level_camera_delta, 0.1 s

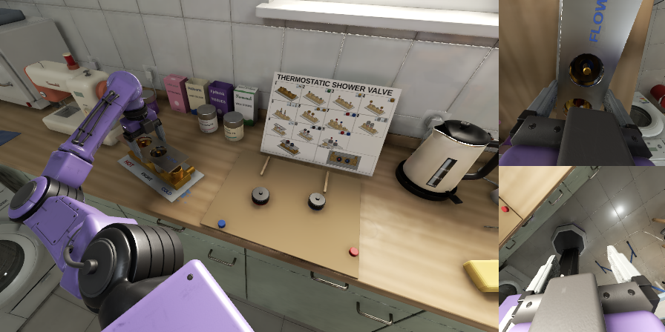R 382 336 -48, 0 100 0, 68 0 -73, 94. L -335 492 573, 0 100 0, -59 0 -80, 86. Base. Head 47 46. Camera 604, 0 72 70, 100 0 0

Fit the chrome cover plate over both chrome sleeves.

R500500500 L500500499503500498488 B500500500
